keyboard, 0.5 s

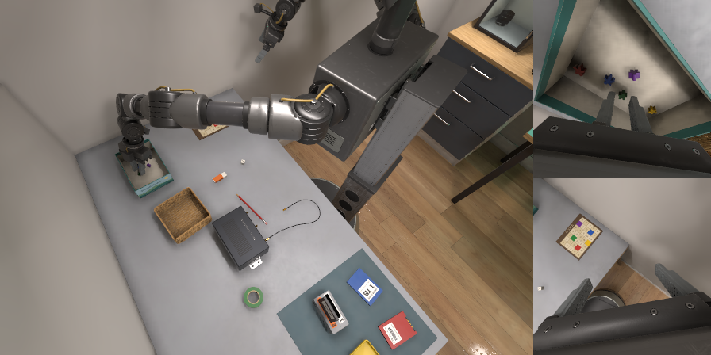R 4 697 998, -45 89 12, 10 -8 99, 110. L -465 939 562, -15 95 -27, 90 1 -45, 26. Base. Camera 969, 4 87 50, 100 -4 0

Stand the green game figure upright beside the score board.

L> f10 s1 k1 e1
